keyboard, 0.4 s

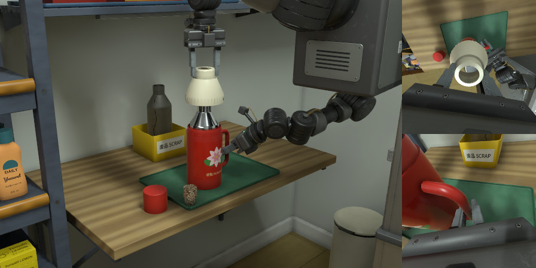R 70 507 1317, -75 57 33, 40 0 92, 13. L 11 230 1247, 1 100 0, 95 -1 32, 58. Base. Camera 588, 0 32 95, 100 0 0

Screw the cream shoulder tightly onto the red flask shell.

R> x13 L> f48 w1 q11 x12
